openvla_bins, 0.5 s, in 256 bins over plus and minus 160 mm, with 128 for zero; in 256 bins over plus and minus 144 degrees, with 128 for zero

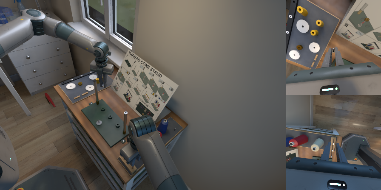R -35 277 656, -13 68 72, -72 43 -54, 22. L -259 -65 1015, -12 68 72, 97 23 -4, 13. Base. Camera 798, 13 -68 -72

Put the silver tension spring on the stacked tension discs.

128 128 128 128 128 128 45 157 184 47 126 139 140 0 128 128 128
